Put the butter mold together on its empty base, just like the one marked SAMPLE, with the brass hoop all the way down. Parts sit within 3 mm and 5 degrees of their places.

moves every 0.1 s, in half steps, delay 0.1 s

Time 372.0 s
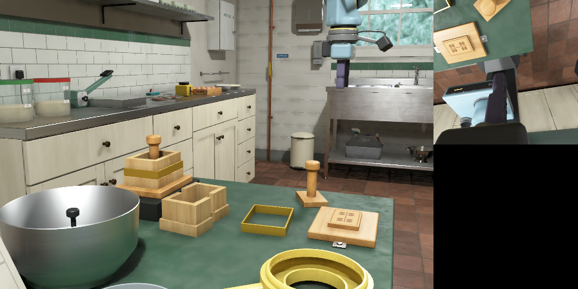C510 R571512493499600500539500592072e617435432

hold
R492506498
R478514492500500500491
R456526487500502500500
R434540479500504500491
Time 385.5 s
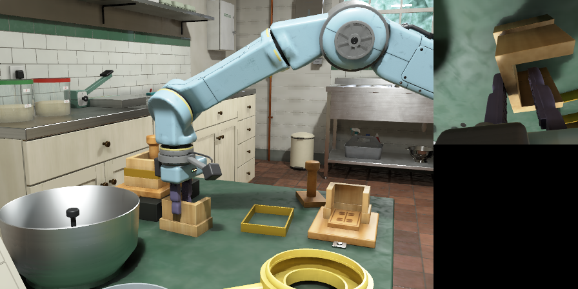C510 R482568444500600500549500587024e554488422

hold
R502500500500500500476
hold
hold
hold
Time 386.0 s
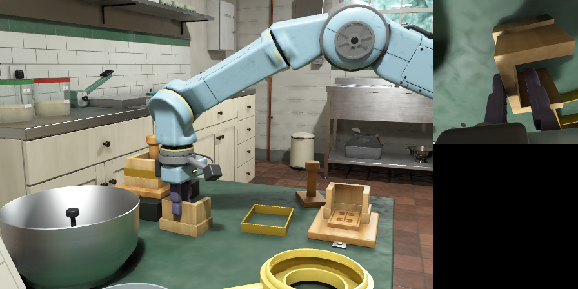C510 R482568444500600500549500587015e554488422

hold
hold
R500498500
R500484498
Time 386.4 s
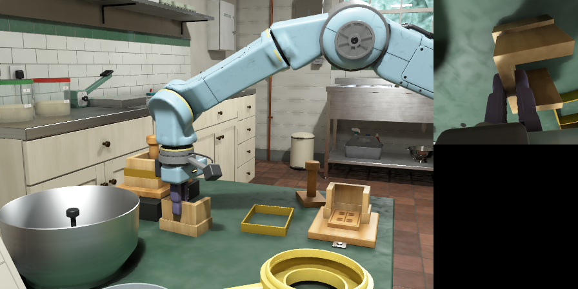C510 R482568444500600500549500587010e554488422

R510470498
R542462495500498498500
R576464491498496496500
R596472487498496496500
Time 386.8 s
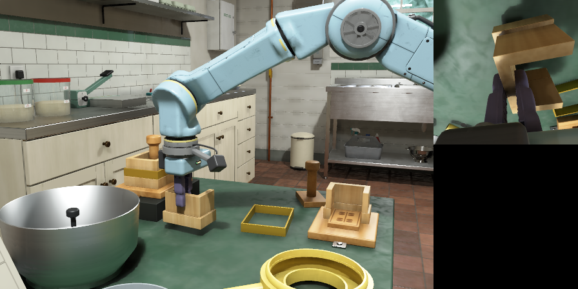C510 R486563443500600500549500587010e557481421

R604484487498496496500
R606490485498494496500e556430483
R606492487500494494500
R608492484500494494500
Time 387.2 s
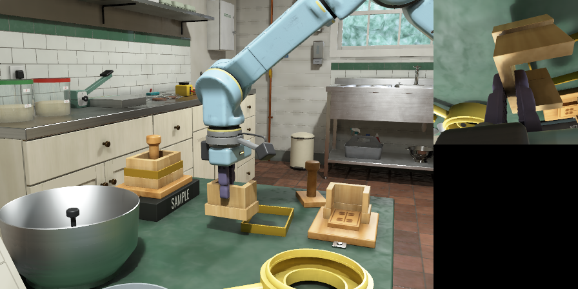C510 R508559440502600498545501589010e570463418

R606494487498494496500
R606494487498496496500
R606494487498496496500
R604496489498496496500
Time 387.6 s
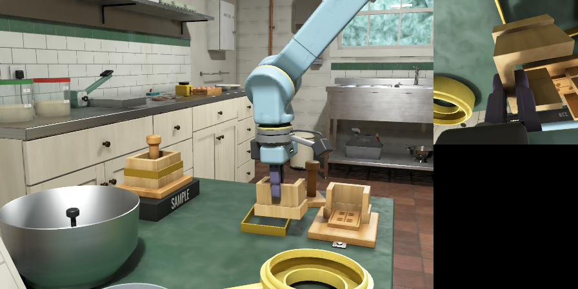C510 R528558437505600497542500591010e583451417

R598500491500496496500
R578504493500496496500
R554508495
R530510500
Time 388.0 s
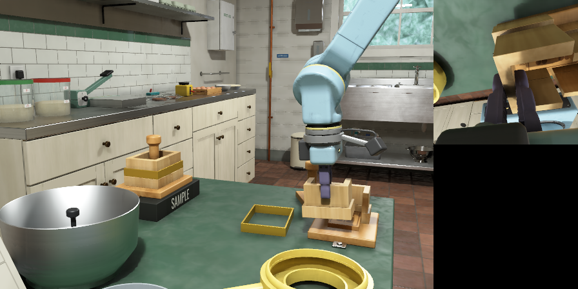C510 R550558435507600497539500592009e594443417

R514508500
R506506502
R502506502
hold
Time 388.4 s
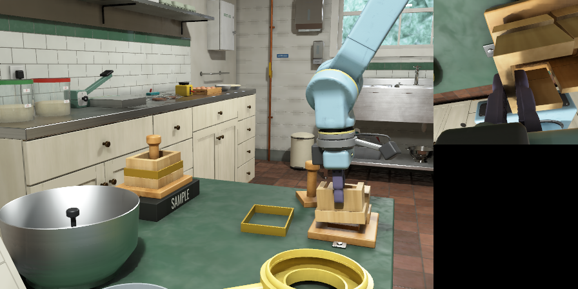C510 R556560435508600497539500592009e595443417

hold
hold
R502500502
R504504504
R506506504498500500500
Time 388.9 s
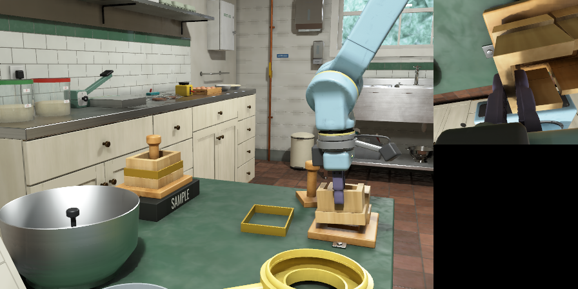C510 R557560435508600497539500592009e595443417

R504508504
R502508502
R502506498
R504502498
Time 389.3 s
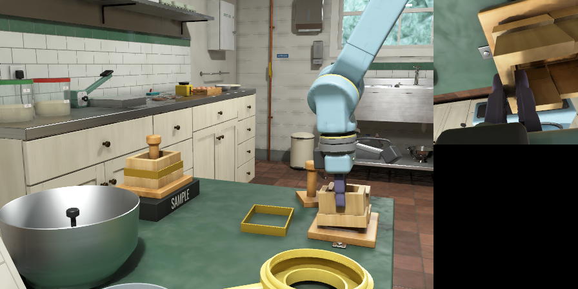C510 R557562436508600496539501592009e594444419

R506502498502500504500
R506504498504500508500
R506506500504500508500
R506506502502502506500
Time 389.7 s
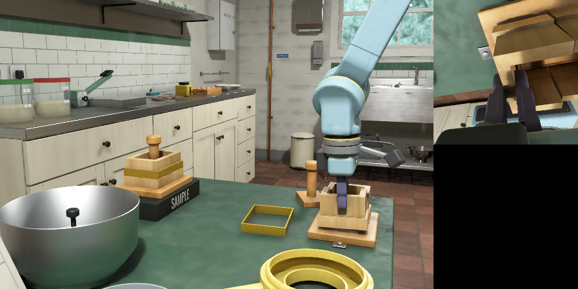C510 R558563435504600498538501592009e595443418

R506508504502502504500
R504508502500500502500
R502504500500500500500
R502502500
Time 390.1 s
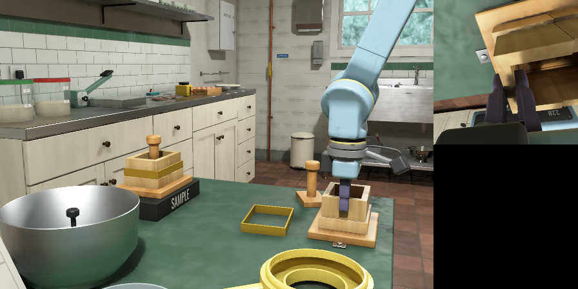C510 R559564436500600499538501592009e595443419

hold
hold
R502500500500500500514
hold
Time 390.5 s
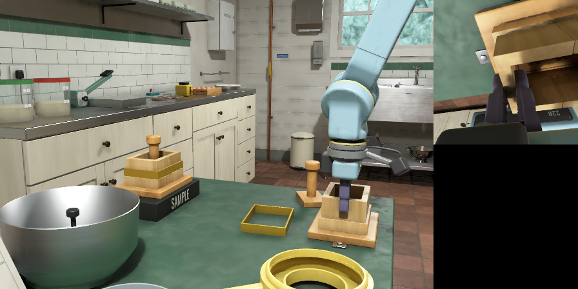C510 R559564436499600500538501592009e595443419

hold
hold
R500500500
R498500496
R498492494
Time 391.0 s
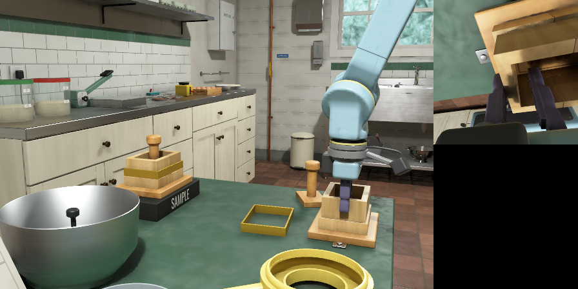C510 R559564436499600500538501592024e595443419

R498474496
R496462502500510500500
R486462506500530500500
R472470508500546500500
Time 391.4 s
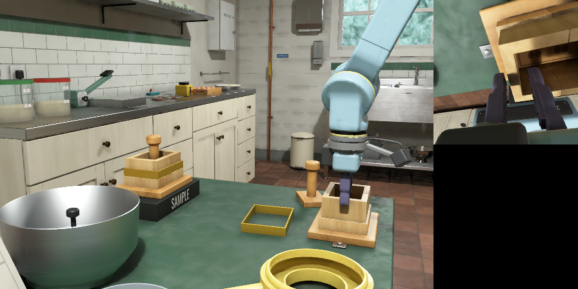C510 R559560435499600500541501591024e599441417

R456480513500556500500
R442490519500562498500
R428498523500562498500
R422502523500560500500
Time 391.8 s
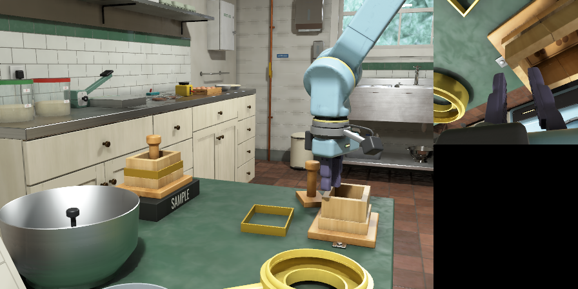C510 R550555438500600500574500567024e596442414

R424502523500560500500
R426504523502562500500
R430506523502562502500
R434512525500560502500
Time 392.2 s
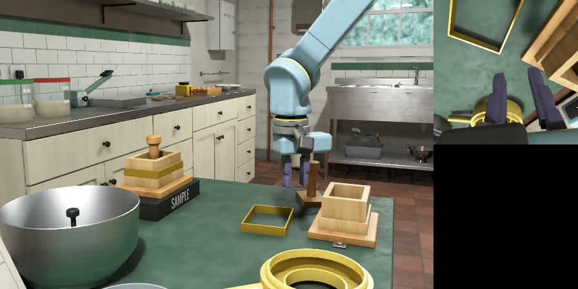C510 R535555442500600499595500532024e584450411

R440518525500560500500
R444528525500556500500
R452542527500540502500
R466548526500524502500e454550505
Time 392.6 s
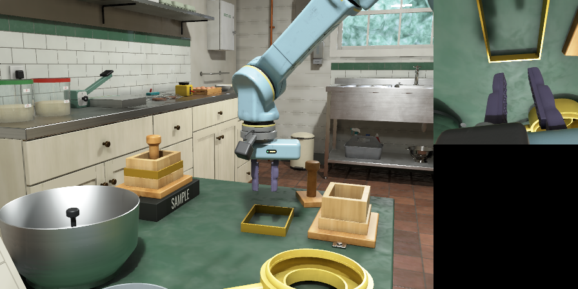C510 R519559448501600500598499481024e572461409

R482540518e470536502
R496524508e486518504
R502512504e496506506
R500506502e498502504
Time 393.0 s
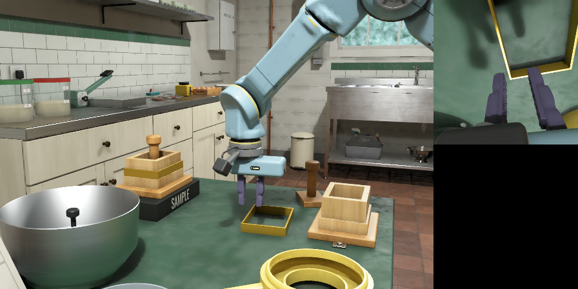C510 R514567452500600499595500470024e565469410

Re500500502
hold
hold
R502506508
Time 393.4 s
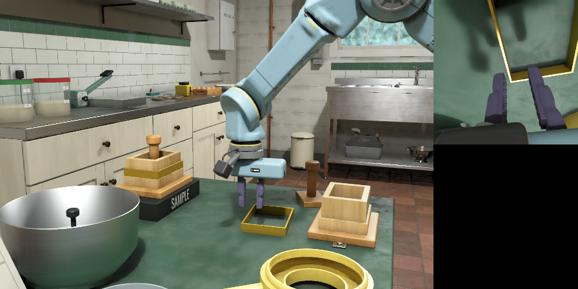C510 R514568453500600499595500470024e565470411

R504514518
R508524528
R508530530
R506528522
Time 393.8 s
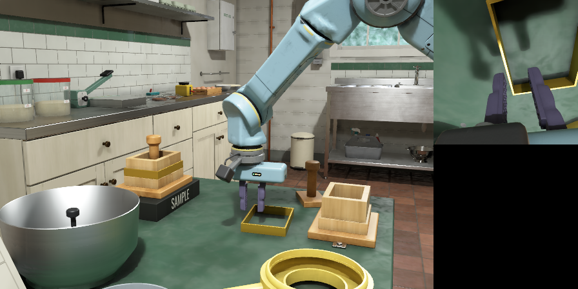C510 R516572457500600500595500470024e564471414

R502520508
R502512500
R500506500
R500502500
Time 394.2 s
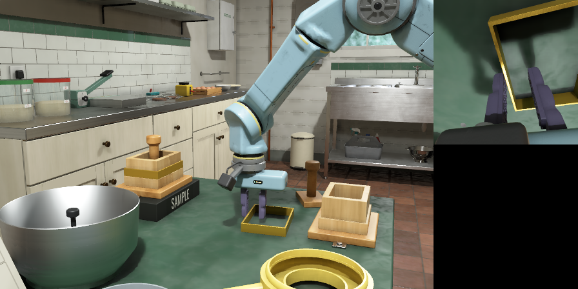C510 R516576459500600499596500470024e562474416

hold
R500500500500500500476
hold
hold
hold
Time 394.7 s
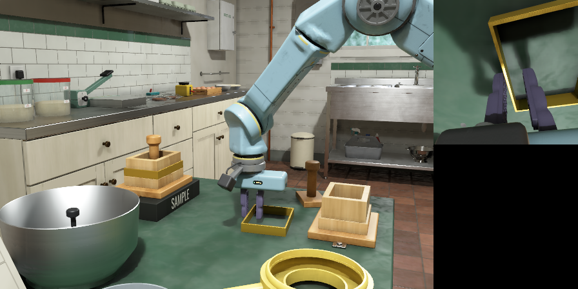C510 R516576459500600499596500470013e562474416

hold
hold
R500498500
R500486500
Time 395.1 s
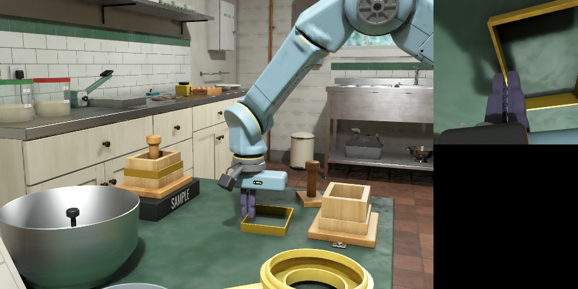C510 R516576459500600499596500470002e562474416

R502466500
R510438498498502498500
R520418496498504498500
R544416493496506496500
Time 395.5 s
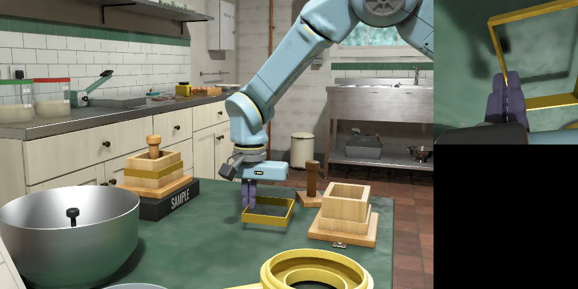C510 R517569459500600499595500470002e565469415

R566428489496508496500
R584452489496506496500
R596472487496506496500
R598486485
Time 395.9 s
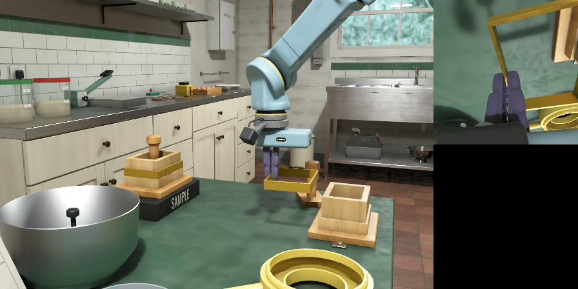C510 R530553457502600497594497466002e577456413

R592494485498504496500
R572502489
R548506493498502498500
R528510496
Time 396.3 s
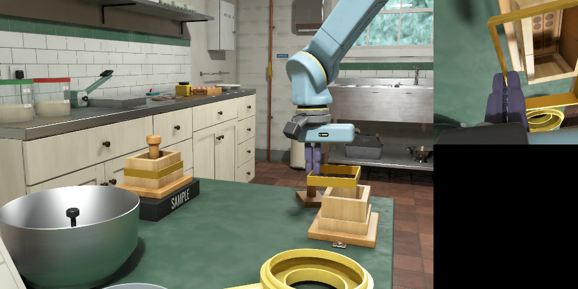C510 R549552454503600495593495463002e588447412

R516510498500502498500
R506508500
R502504500
hold
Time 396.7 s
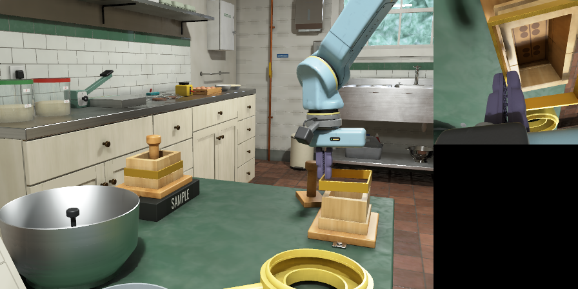C510 R554554453504600495592495462002e589446412

hold
hold
R500502498
R500506498498498498500
R500510498
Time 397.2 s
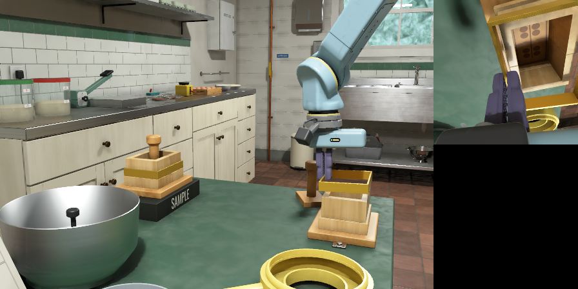C510 R554554453504600495592495462002e589447412

R500510500
R502508498
R502504494
R502500494
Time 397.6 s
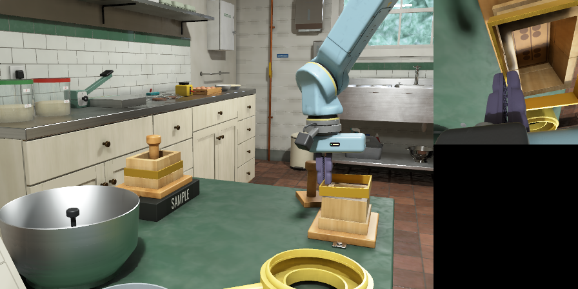C510 R554557453504600494593494463002e587448413

R502500496504500504500
R502502498506500504500
R502504500506500504500
R502506500504500502500
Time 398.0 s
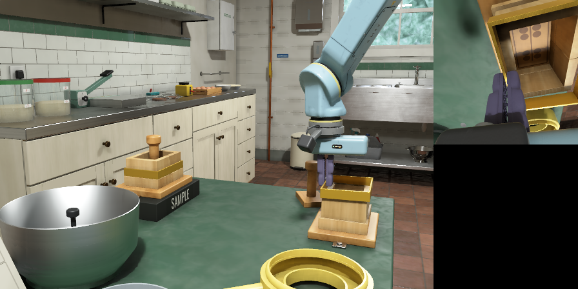C510 R554557452502600497593497463002e588447412

R502506500502500500500
R502506500
hold
R502500500500500500500
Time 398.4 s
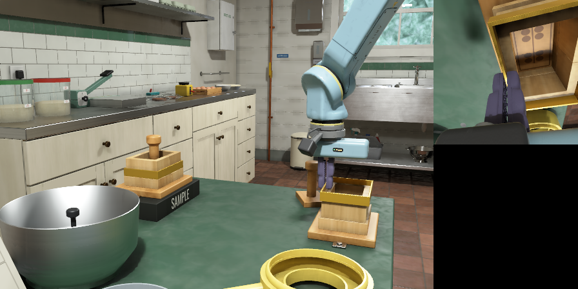C510 R554558452501600499593499462002e588447411

hold
hold
R504500498
R504500498500500500518
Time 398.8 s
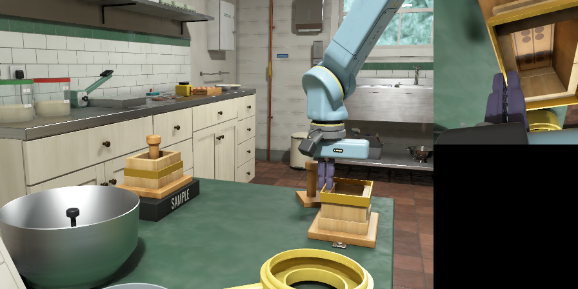C510 R554559452500600499593499462002e588447411

hold
R506502498
hold
hold
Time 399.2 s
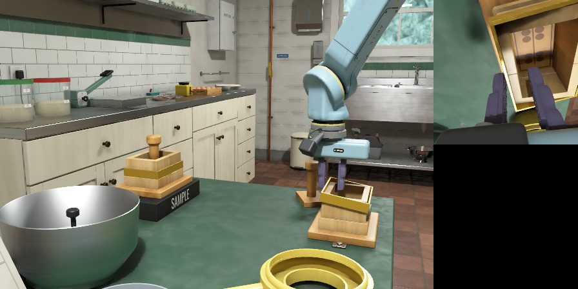C510 R554559452500600499593500462024e589447411

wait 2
R506506498
R506510498
R506518498
R506524498
R508524498
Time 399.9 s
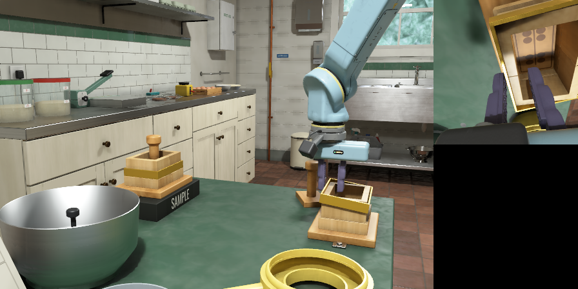C510 R554560452499600499593500462024e588448412

R508522496
R506520496
R506520498
R506516498
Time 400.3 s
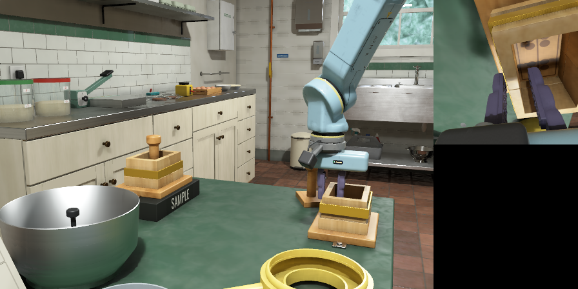C510 R554564452499600499593500462024e585450413

R504512498
hold
hold
hold
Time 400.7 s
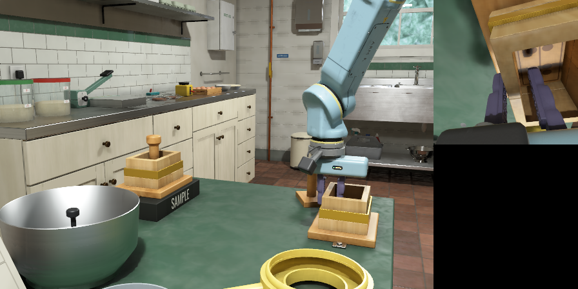C510 R554567452500600499593500462024e583451414

R500502500
R498500502
R498486502
R498470502500500500505
R498448508500496500500
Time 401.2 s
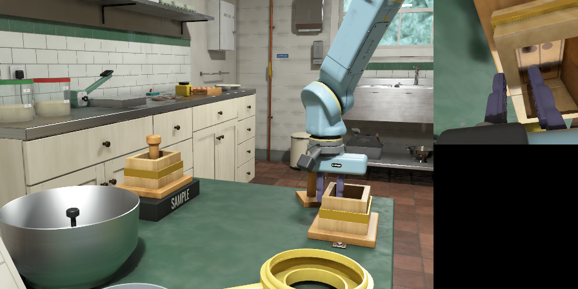C510 R553565452500600499593499462024e583451414

R496432524500494500511
R495442552500492500500
R491462578500488500505
R489474594500486498500
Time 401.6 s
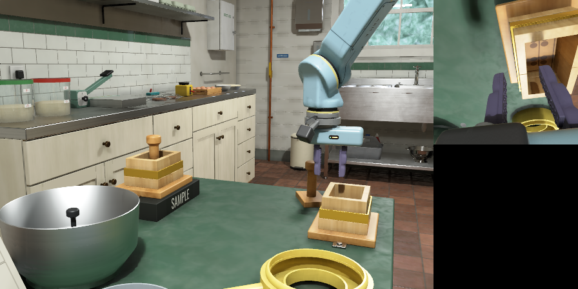C510 R553552461500600499595500467037e590446414

R489480594502488500506
R489488584502490500500
R493496572500490500500
R497504548
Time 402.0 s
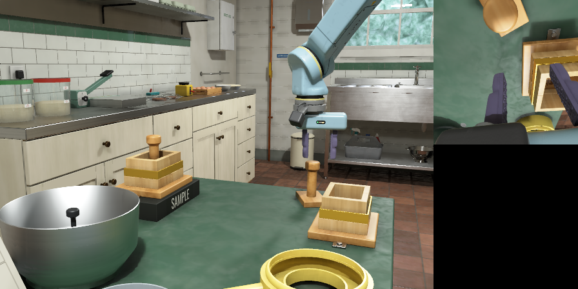C510 R550548480501600500597499476046e587449425

R498508526
R498506510502498500500
R500504504
hold
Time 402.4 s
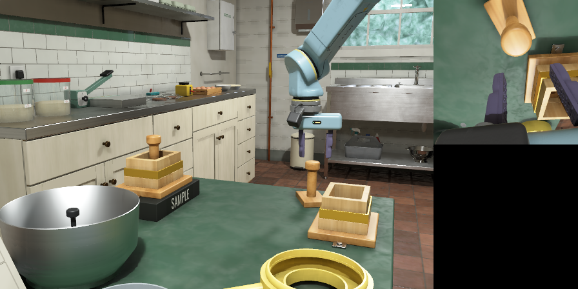C510 R550550485501600500598499479046e585452430

hold
hold
R502506512
R504512522498500502500
R506524530
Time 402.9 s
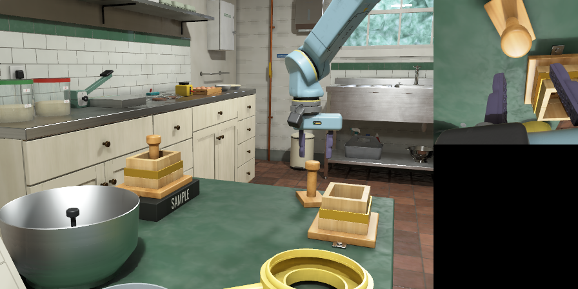C510 R550550486501600500598500478046e585452431

R506534528
R504540518e478524518
R504540508
R500532502
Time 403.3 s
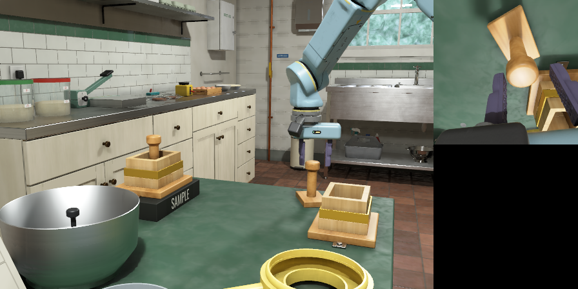C510 R551556492500600499598500478046e581456436

R500520502
R502510500
R500506500
hold
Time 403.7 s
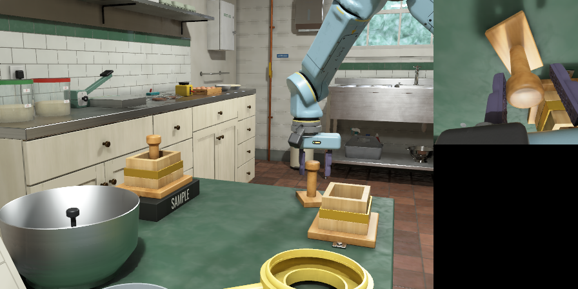C510 R552562492500600499598500479046e579458438

hold
R500500498500500500460
R500500498500500500460
R500500500500500500460
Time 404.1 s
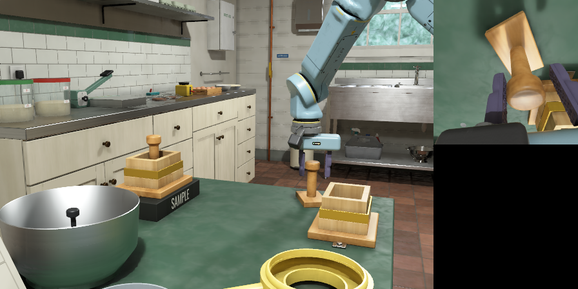C510 R551563492500600500598500478043e579459438

R500500500500500500467
hold
hold
R500496500
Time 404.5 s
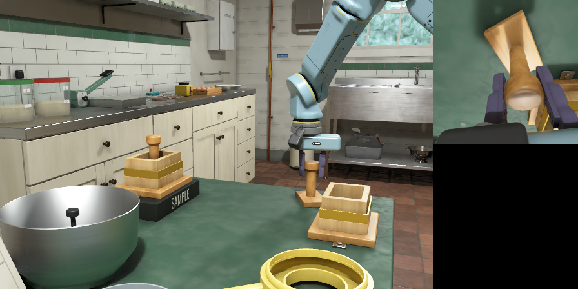C510 R551563492500600500598500479032e579459438

R500482500
R502462498500504502500
R504432490500512502500
R506412474500518502500
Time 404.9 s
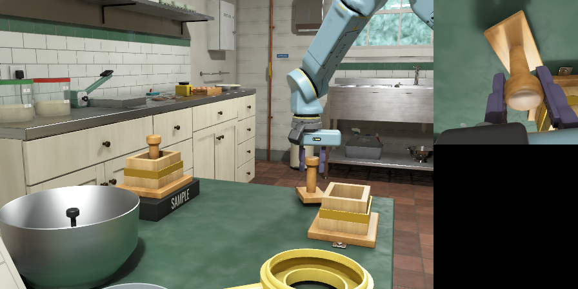C510 R551559492499600500597501477032e581457436

R507414448498524502500
R513430426498530504500
R517454408498530504500
R519474396498526502500
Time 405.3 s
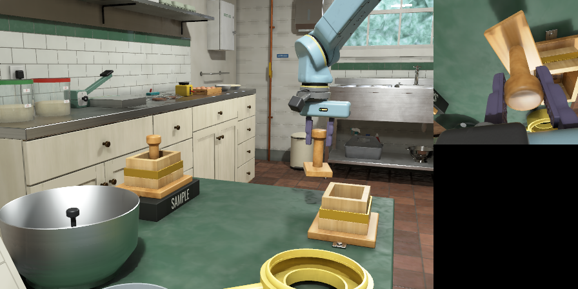C510 R554541481497600499592503460032e592446424

R519488394500522502500
R519496396500518502500
R517502416498514502500
R511508442498512500500
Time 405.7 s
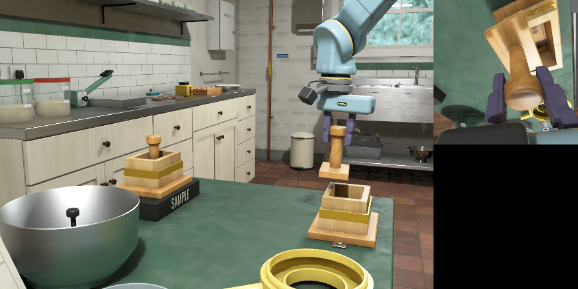C510 R558537458494600499583504444032e605438411

R505510464498508500500
R502510480500504500500
R502508494
R502506498
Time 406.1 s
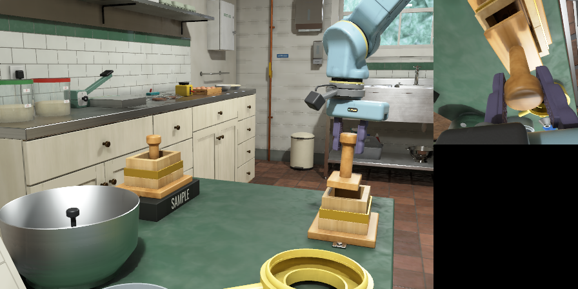C510 R559539449494600499579504439032e608437407

hold
hold
hold
R500500502
R502504504498500502500
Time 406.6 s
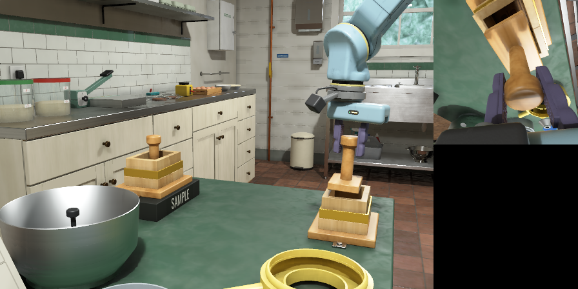C510 R560540449494600499579504439032e608437407

R504506506
R506506506
R506506506500500502500
R506506506
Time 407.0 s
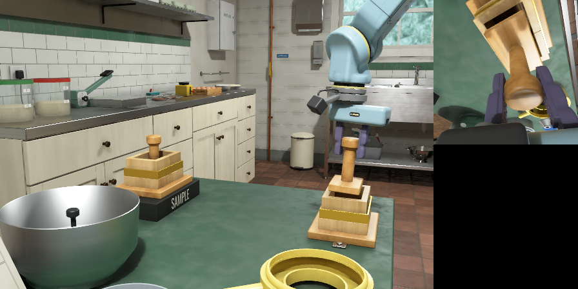C510 R561541450493600498579504439032e608437408

R504508504
R502508500
R504504502
R504502502500500498500
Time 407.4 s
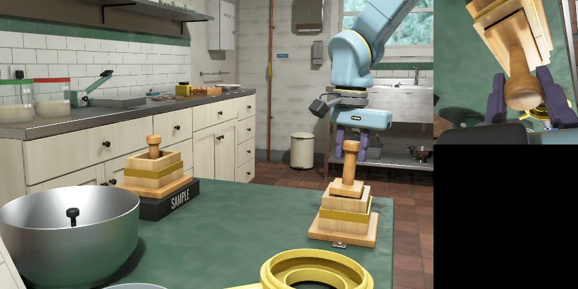C510 R561543451492600498579505439032e607437409

R498504500500500494500
R494508498500500492500
R494510498502500492500
R496508500502500494500
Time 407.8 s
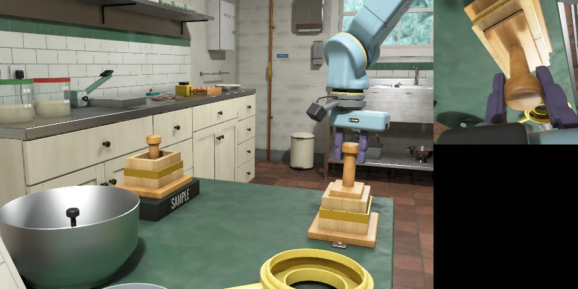C510 R561544451496600498579502439032e604438408

R498510500
R500510500
R500510500
R500510500
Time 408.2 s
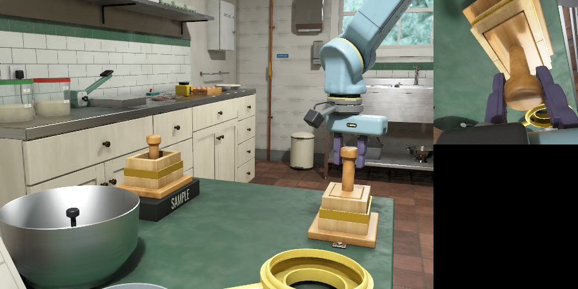C510 R561547451498600499579501439032e601440408

R500512500
R500512500
R500510500
R502510500
